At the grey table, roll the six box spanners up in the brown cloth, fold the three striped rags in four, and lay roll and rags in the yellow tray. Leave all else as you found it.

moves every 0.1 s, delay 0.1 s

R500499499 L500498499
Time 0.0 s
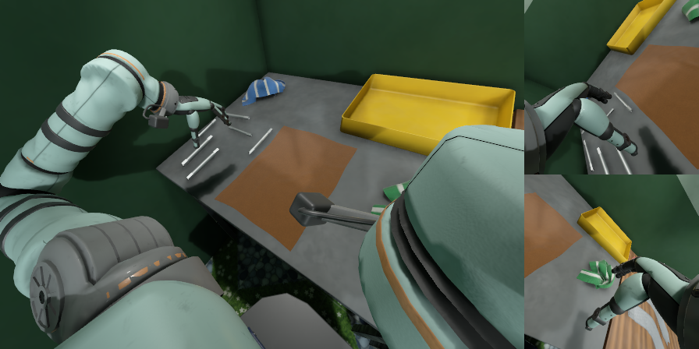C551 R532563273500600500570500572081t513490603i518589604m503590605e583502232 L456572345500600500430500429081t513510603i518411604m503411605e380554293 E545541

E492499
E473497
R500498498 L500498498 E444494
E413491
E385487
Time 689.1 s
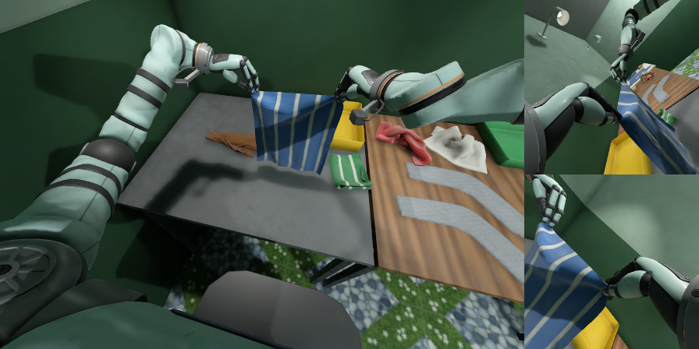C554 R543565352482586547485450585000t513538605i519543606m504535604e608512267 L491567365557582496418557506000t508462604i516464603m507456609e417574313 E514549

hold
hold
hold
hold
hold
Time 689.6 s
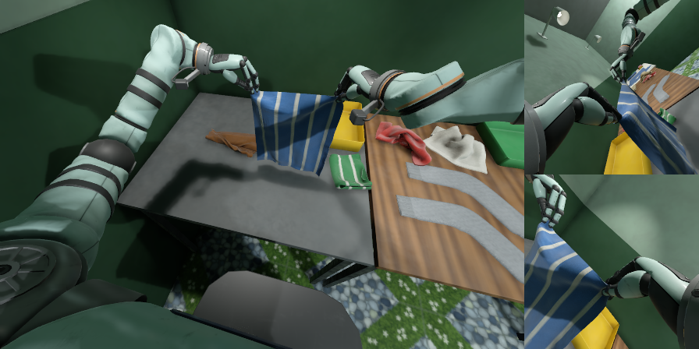C554 R543565352482586547485450585000t513538605i519543606m504535604e608512267 L491567365557582496418557506000t508462604i516464603m507456609e417574313 E514549

hold
hold
R501501499 L500500499
R501505501 L501502500
R501510503 L501505501
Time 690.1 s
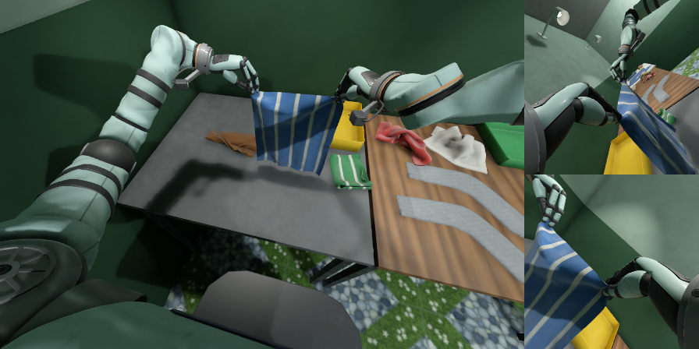C554 R544566352482586547485450585000t513538605i519543606m504535604e608512267 L491567365557582496418558506000t508462604i516464603m507456609e417574313 E514549

R502514504 L501507502
R502517503 L501509501
R500517501e499513508 L500510498
R499515495e500510505 L499510493500500501500
R498514489500499499500 L497510488
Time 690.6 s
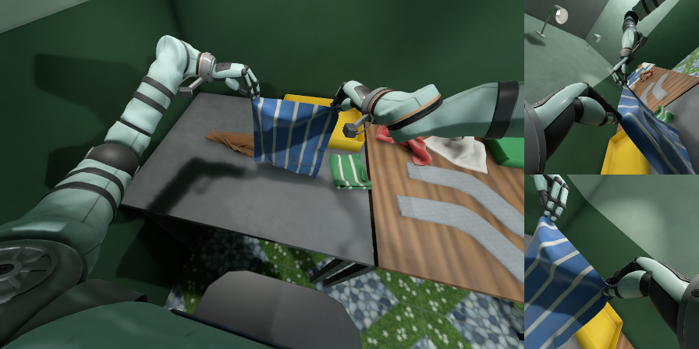C554 R544575354482586547485450585000t513538605i519543606m504535604e608518271 L492573366557582496418557506000t508462604i516464603m507456609e418577312 E514549

R496513484 L496510484500500502500
R496512482500499500500 L496511482
R496512481 L496512481500500502500
R496513482500499500500 L496513481
R496514482500498500500 L496514482500500501500
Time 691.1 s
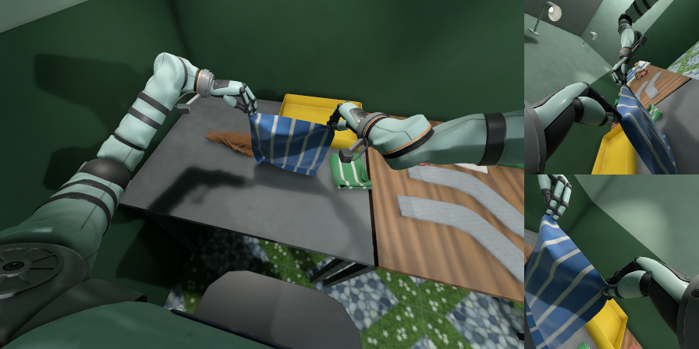C554 R542583346482586547484450585000t513538605i519543606m504535604e611524271 L489580357554584496416555506000t508462604i516464603m507456609e412582307 E514549

R496514482e502511501 L496514483500500501500
R496514483500499500500e501511502 L496514483500500502500
R496515483e503513501 L496514483
R496515483500499500500e501513502 L496515483
R496515483 L496515483500500501500
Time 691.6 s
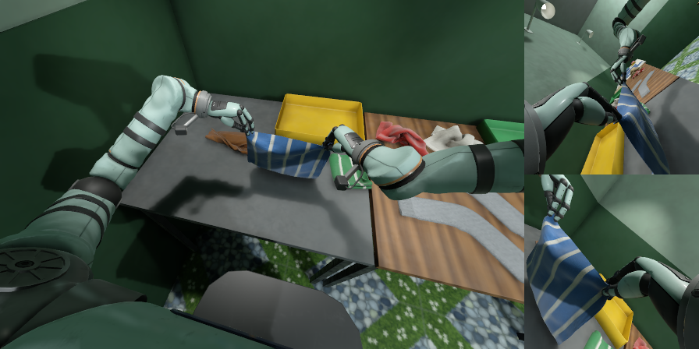C554 R539593336481586547482450585000t513538605i519543606m504535604e613532271 L487589347553585497415553506000t508462604i516464603m507456609e406590297 E514549

R496517484 L496516483500500502500
R496515484500499500500 L496514484
R497515484 L497515484500501501500
R497515484500499500500 L497515484500501501500
R496516484e499514502 L497516484500500502500
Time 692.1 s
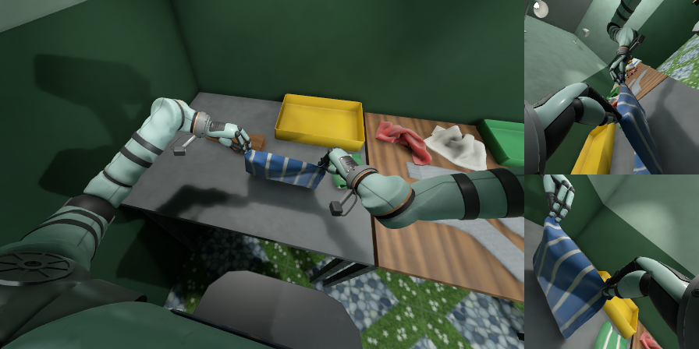C554 R538601328480586546481450584000t513538605i519543606m504535604e615539271 L485598340551586497414551506000t508462604i516464603m507456609e402594291 E514549

R496516484500499499500 L496516484i500508496
R497514485500499499500 L496514486500500501500
R497512487500499500500 L497512488
R498509491 L498508490
R499505494 L499505493500500501500
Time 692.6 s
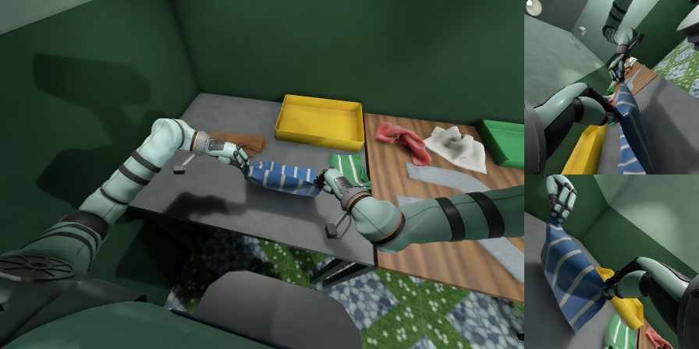C554 R536610321480586546479450584000t513538605i519543606m504535604e615548272 L483607333549587497413549506000t509462604i517464603m507456609e400599283 E514549

R500502496
R500500498
hold
hold
R500498499
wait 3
R499499498 L500499497
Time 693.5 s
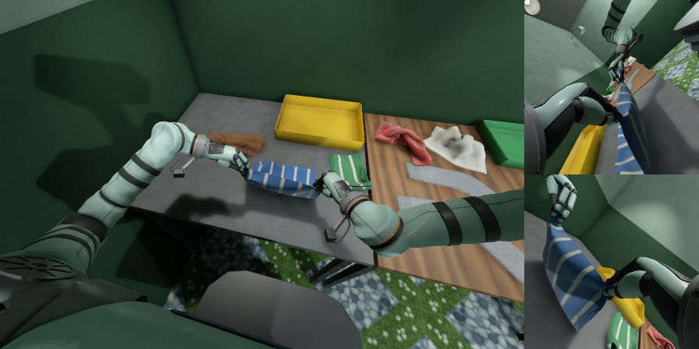C554 R535612320480586546479450584000t513538605i519543606m504535604e615550271 L483608332549587497413549506000t509462604i517464603m507456609e399599282 E514549

R499500496499499500500 L499500495500500501500
R499500493498498499500 L498501492
R498500491498497499500 L498502490500500501500
R498501490498497499500e499496501 L498502488500500502500
R498502489497497499500e498495502 L497502487500500503500
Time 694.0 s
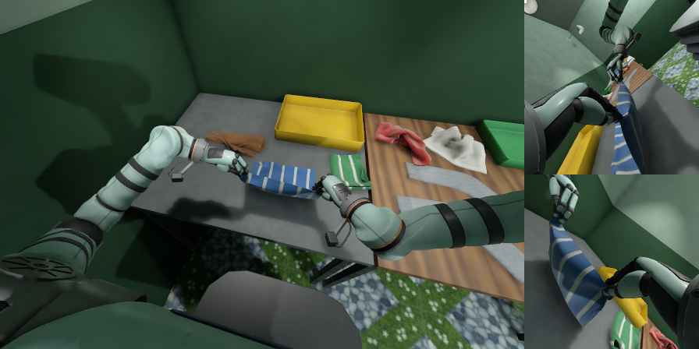C554 R535612317479588543476453585000t513538605i519543606m504535604e615550271 L482609328547588497412547506000t509461604i517464603m507455609e398600279 E514549

R497502488497497499500 L497502486
R497501489497497499500 L497502486500501502500
R498500490497497499500 L497501487
R498500491497497499500 L498500489500500502500
R499500493 L499499492
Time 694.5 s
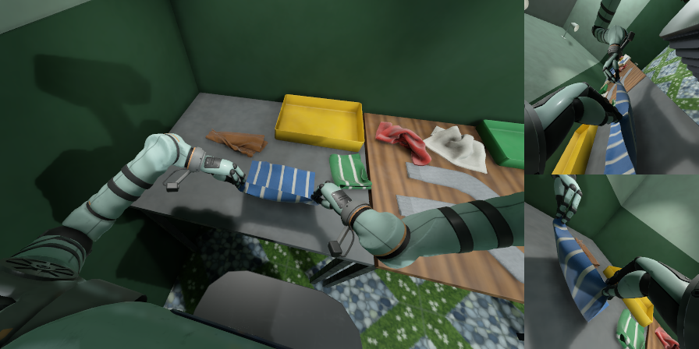C554 R533614311478591536470459586000t513538605i519543606m504536604e615548271 L480611321543590497410543506000t509461604i517464603m507455609e394599274 E514549

R499500496499499500500 L499499494500500501500
hold
hold
hold
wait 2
R501499501499500499500 L501499502
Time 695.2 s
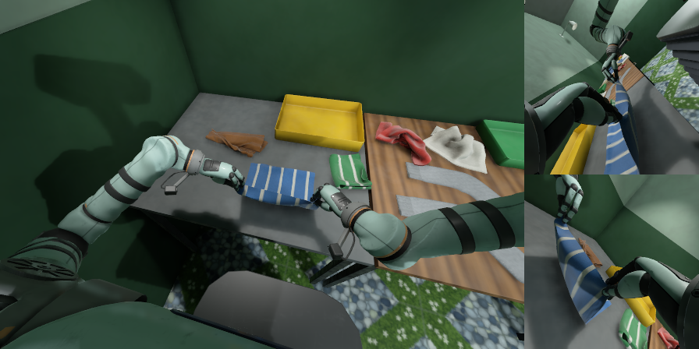C554 R533614310478591535469460586000t513538605i519543606m504536604e615548271 L480611320542591497410542506000t509461604i517464603m507455609e393599274 E514549

R501499505 L502500506
R502500511497501499500 L503500512
R503501516496502499500e493488508 L504501518500500501500e511502514
R503502520495502498500 L504502522t506482493i499509496
R504503522494503498500 L504502524501500501500t506478491i498511494m497514492
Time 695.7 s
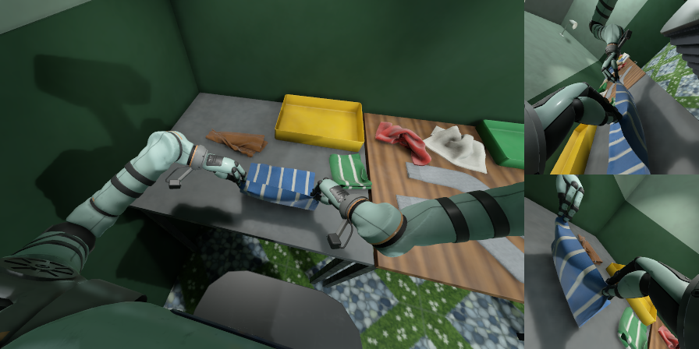C554 R534615315480593531470464588000t513538605i519543606m504536604e613544274 L481612325542591496410542506000t509461604i517464603m507455609e396599278 E514549

R504503522494503498500 L505503524501500502500t507475488i498513493m498515491
R504505521495503497500 L505505523t507472485i498514491m498517490
R503507520495503497500e486491512 L504507523501501502500t509470483i497515490m499518489
R503508520494503498500e483491513 L504508523501501503500t510467481i497516489m503519489
R503509521494503498500 L504509522501501503500
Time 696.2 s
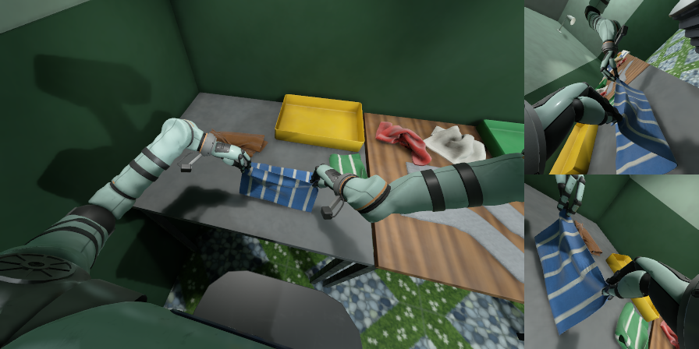C554 R536619327486597522474475593000t513539605i519544606m504536604e607539279 L484615339539592496409540508000t507460604i517468601m502456608e403598288 E514549

R503510521494504497500 L505510521501501503500i498512492
R503511519494504497500 L505511521501501503500
R504512518494503498500 L504512520501501503500t510471482
R504513518495503498500 L504514519501501503500
R503513517495503497500 L504515519501501503500
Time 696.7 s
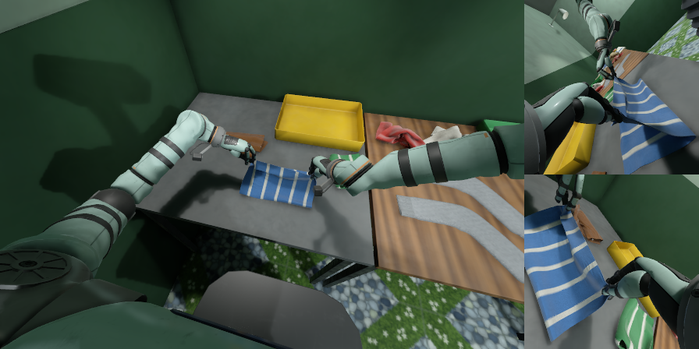C554 R537626338491599510479488597000t514539605i519544606m504536604e597537285 L486623351534594496407535511000t507457603i516470600m502455609e413596296 E514549

R503513516494503498500 L504516518501502504500
R503514516493504498500e474500512 L504516517501502504500
R503515515493504498500e469500513 L503517516501501503500t510472483
R502514514494503497500 L503518515501501503500
R502513512494503497500e473505509 L503517513501502504500
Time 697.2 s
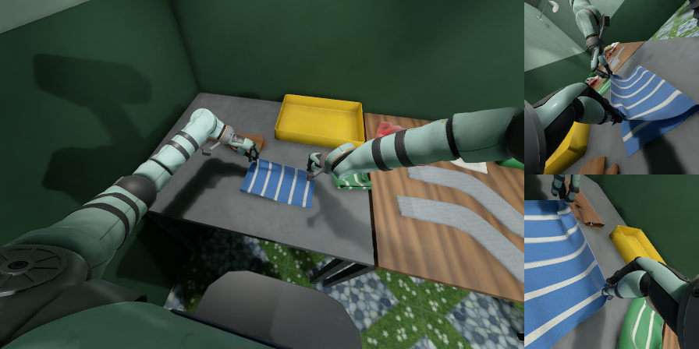C554 R539636349495600497486503599000t514539605i519545606m504536604e581538292 L487634363529596495405529514000t507456602i516470600m502454609e427593305 E514549

R502511510495503498500e479510507 L503514510501502504500
R502508507496502499500e486509504 L503510507
R501504504e492507502 L502506504
Re496504501 L501501501501500501500t509478488i499508495m503518490
Lt508485494i499504498m503515492
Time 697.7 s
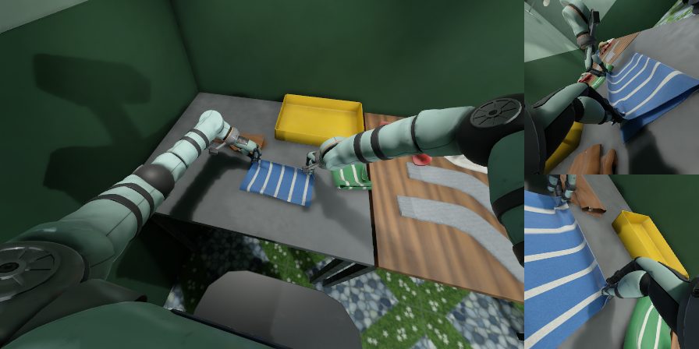C554 R539641353497599489489510599000t514539605i519545606m504536604e575541294 L489641368525597495405525517000t507456602i516470600m502454609e434590309 E514549

Lt507489496i500502499m502514493
R501499498
Lm504513493
R501499498499501500500 Lt507488495
hold
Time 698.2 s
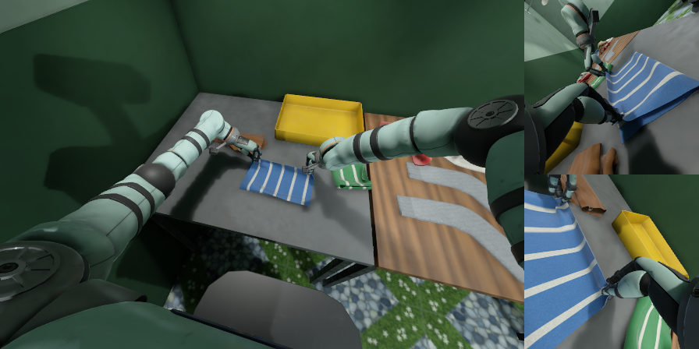C554 R540641354498599489489510599000t514539605i519545606m504536604e574541294 L489641368524597495405524517000t507457603i516466602m500455609e435590309 E514549

R500499499e501505500 L499499499
R500500500499500500500e501507500 L499500499501501501500
R501501500498501499500e500508500 L500501500501501503500
R501502501497502499500e499509500 L499502501501501504500
R501503501497502500500 L498503501501502503500
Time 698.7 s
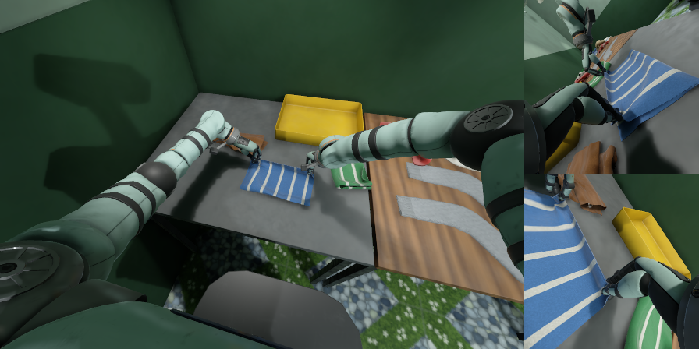C554 R540642354498599486491513599000t514539605i519545606m504536604e575543294 L488642369521598496404522518000t507457603i516466602m500455609e436590310 E514549

R501503501497501500500 L498503500500502503500
R501502500498501500500e503512499 L499501500500501503500t507486494i500507496
R501500499499501500500e505511499 Lt508483492i499509495m504515492
R501499499 Lt508480490i499510494m504516491
Lt508477488i498511493m504517490
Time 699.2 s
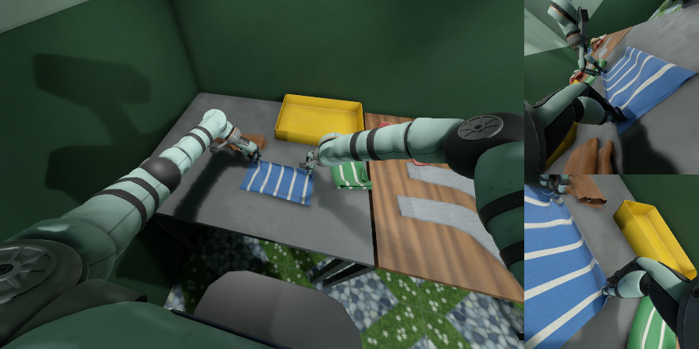C554 R540644355498598482493518598000t514539605i519545606m504536604e575547294 L487644370517598496404518520000t508457603i517467602m502454609e438587311 E514549

Lt506485493i499507496m501515492
Lt505489495i499504498m501514492
Ri496475487 Lm502514493
Rt503528484i496476488m501494496 Lt505492497i500501499m502511494
Rt500510494i498492496m500507501 L500498499t505505501i501493502m502500497
Rt499489499i500507499m500515501 Lt505516502i501483504m502492497
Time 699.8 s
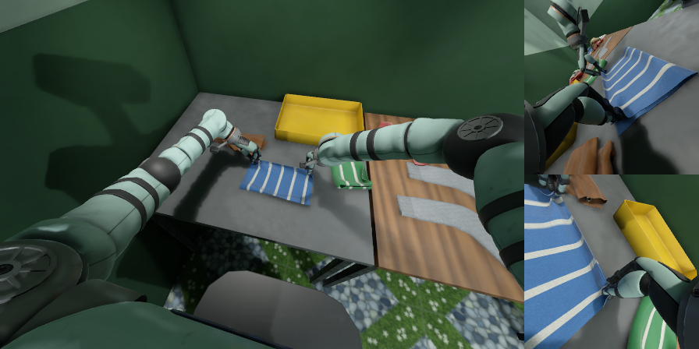C554 R540644355498598482493517598000t514539605i519545606m504536604e575548294 L487644370517598496404518520000t508457603i518466602m502454609e439587311 E514549

Rt499485500i499512500m500520502 L500498498t504518502i501482503m501491497
Rt499480501i499511499m500519502 Lt504523502i500482502m501491497
Ri499507499m500512501 Lt503515501i499488501
Rt499494500i500502499m500504500 Lt500506500i499494500m500498499
hold
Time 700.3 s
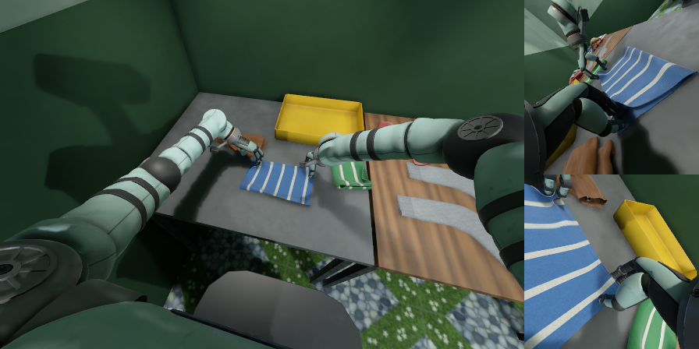C554 R540644355498598482493517598022t513522605i518557605m504557605e575548294 L487644370517598496404518520020t513478604i518446605m504443605e439587311 E514549

Rt500501500i500499500m500499500 Lm500501500
R500498499t500501500m500499500 Lt500499500
L500497499
R501498499
R501497500 L500497499
hold
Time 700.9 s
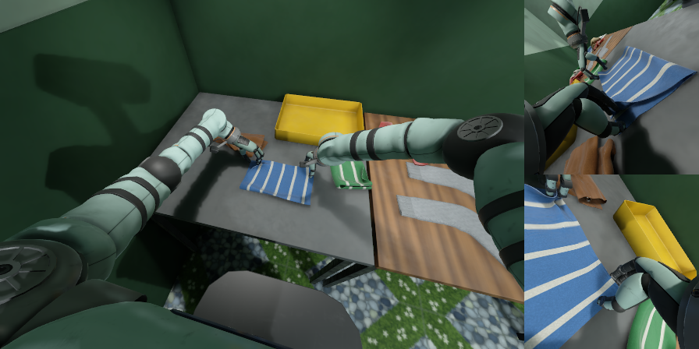C554 R540643356498598482493518598023t513522604i518556605m503557605e575548294 L487644370517598496404518520022t513478604i518444605m503443605e439587312 E514549

R501498499 L500497499
R501498499
R501496500 L500496498
R501494500501500500500 L500493499
R501491499502500500500 L500490499
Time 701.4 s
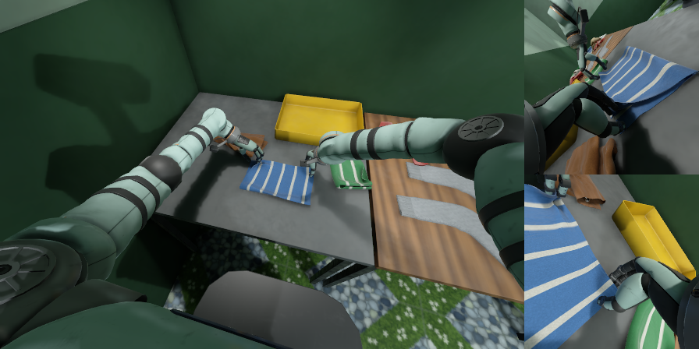C554 R540643356498598482493518598023t513522604i518556605m503557605e575548294 L487643370517598496404518520022t513478604i518444605m503443605e439586312 E514549

R502488499502500500500 L500487499500500499500
R502485500503500500500 L500485499
R502483500504500501500 L500483499500500498500
R502484499503500501500 L500483499
R502485500503500500500 L501484499500500499500
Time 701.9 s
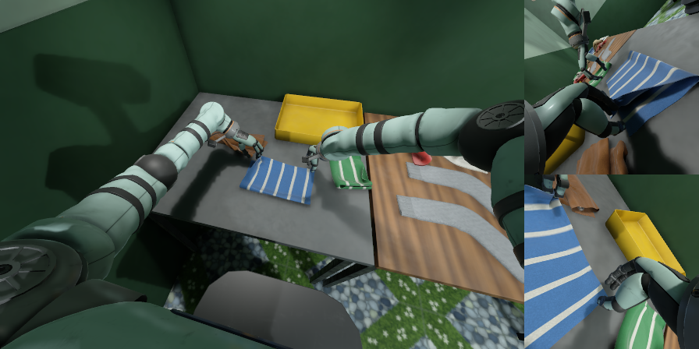C554 R541636357497599488493512599023t513522604i518556605m503557605e578541293 L487636371519598496404520520022t513478604i518444605m503443605e436586312 E514549

R502487500 L501487499
R502491499501500500500 L500491499500500499500
R501495499501500500500 L500494499
R500497498
hold
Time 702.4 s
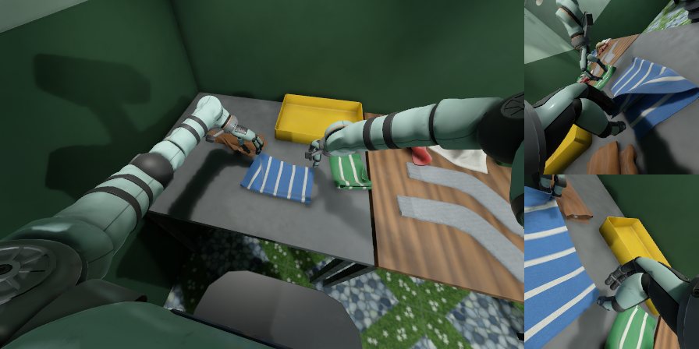C554 R542631358497600491493509599023t513522604i518556605m503557605e579538293 L487632372521598496404521520022t513478604i518444605m503443605e435585312 E514549

hold
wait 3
R500500498 L501498497
hold
hold
R501498498
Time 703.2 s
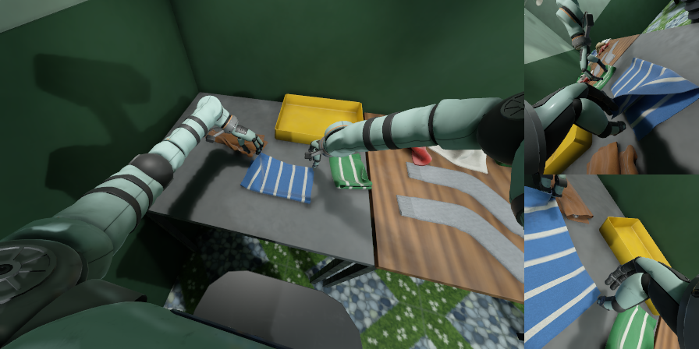C554 R542632358497600491493509599023t513522604i518556605m503557605e579538293 L487632371521598496404521520022t513478604i518444605m503443605e434585312 E514549

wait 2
L499499498
L498501497
L497504497500500501500
L496507496
L496510495500500501500
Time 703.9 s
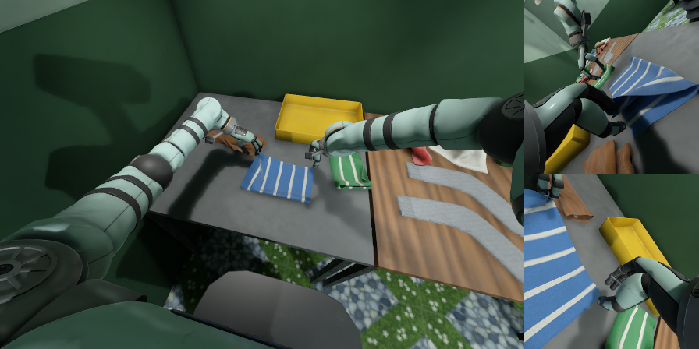C554 R542632358497600491493509599023t513522604i518556605m503557605e579538293 L486634371520598496404520520022t513478604i518444605m503443605e434586311 E514549

L495511495501500502500
L495510495
L495508495500500501500
L497506496500500501500
L498503497
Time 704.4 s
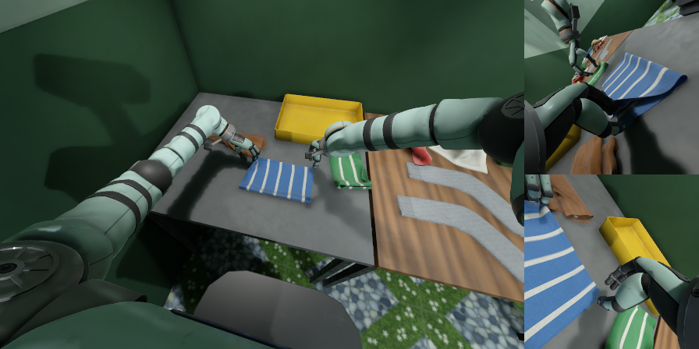C554 R542632358497600491493509599023t513522604i518556605m503557605e579538293 L483640369518598496404518520022t513478604i518444605m503443605e433588310 E514549

hold
L500499498
hold
hold
Lt499504500i500494500m500505500
Li500488500
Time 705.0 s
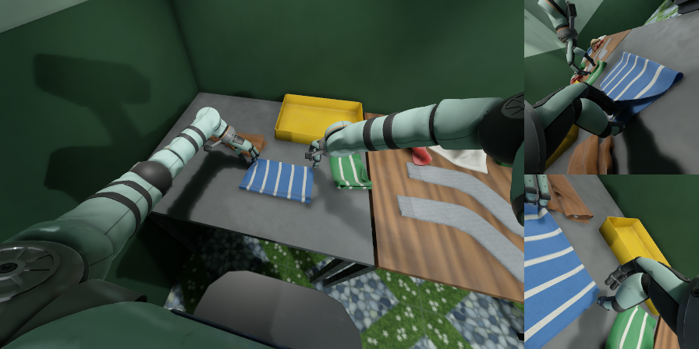C554 R542632358497600491493509599023t513522604i518556605m503557605e579538293 L483641369517598496404518520022t513478604i518444605m503443605e433589310 E514549

Li500488500
Lt500502500
Li500496500
hold
hold
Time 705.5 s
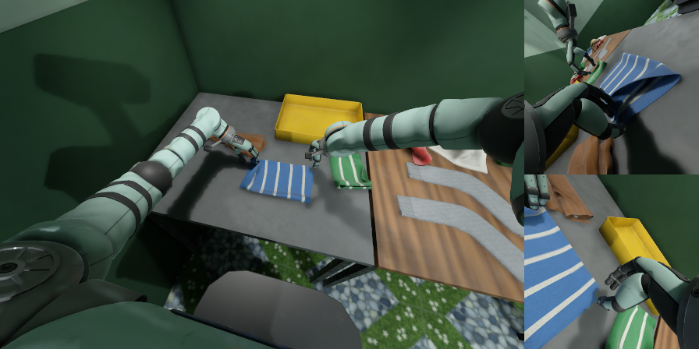C554 R542632358497600491493509599023t513522604i518556605m503557605e579538293 L483641369517598496404518521030t512482604i518431605m503448605e433589310 E514549

hold
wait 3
L500496498
L499495498
L498493498
L498491497
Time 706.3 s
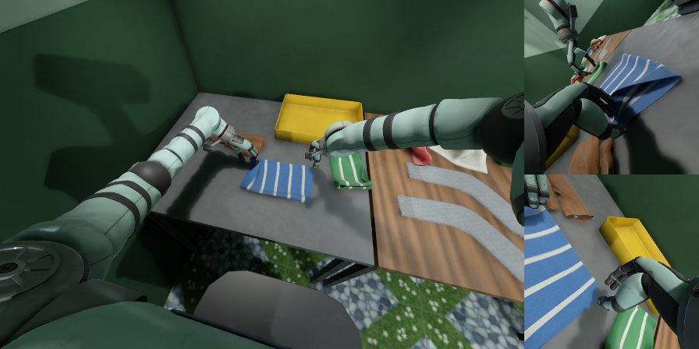C554 R542632358497600491493509599023t513522604i518556605m503557605e579538293 L482640369517598496404518520030t512482604i518431606m503448605e432589309 E514549

L498488497
L498486497
L499483497
L499481497
L499481498
